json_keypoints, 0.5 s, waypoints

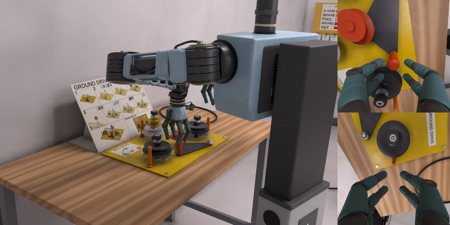R 501 -280 166, 0 0 -100, 100 -2 0, 25, tips 19 -21 131, 19 21 131, -19 21 131, -19 -21 131. L 394 31 91, 0 0 -100, -100 -1 0, 42, tips 18 29 131, 19 -29 131, -19 -29 131, -19 29 131. Base. Camera -589 897 608, 73 -61 -30, -64 -77 2
{"right": {"points": [501.2, -279.7, 286.1, 478.4, -279.4, 166.2, 523.6, -280.2, 166.1], "thumb": [18.8, -20.8, 130.7], "index": [18.6, 20.6, 130.9], "middle": [-18.6, 20.6, 131.0], "ring": [-18.6, -20.8, 131.0]}, "left": {"points": [393.9, 31.3, 210.5, 362.8, 30.9, 90.5, 425.0, 31.7, 90.5], "thumb": [18.1, 29.2, 130.7], "index": [18.6, -29.1, 131.3], "middle": [-18.6, -29.2, 130.8], "ring": [-18.6, 29.1, 131.0]}, "base": [0.0, 0.0, 0.000]}

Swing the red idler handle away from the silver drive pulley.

{"right": {"points": [501.0, -279.6, 286.2, 478.3, -279.4, 166.2, 523.6, -280.2, 166.2], "thumb": [18.8, -20.4, 131.1], "index": [18.6, 21.2, 131.4], "middle": [-18.6, 20.1, 130.9], "ring": [-18.6, -20.1, 131.0]}, "left": {"points": [394.0, 31.6, 209.7, 375.3, 31.3, 89.6, 413.1, 31.7, 89.7], "thumb": [18.1, 18.2, 130.7], "index": [18.6, -15.4, 131.3], "middle": [-18.6, -17.2, 130.8], "ring": [-18.6, 17.1, 131.0]}, "base": [0.1, 0.1, 0.000]}
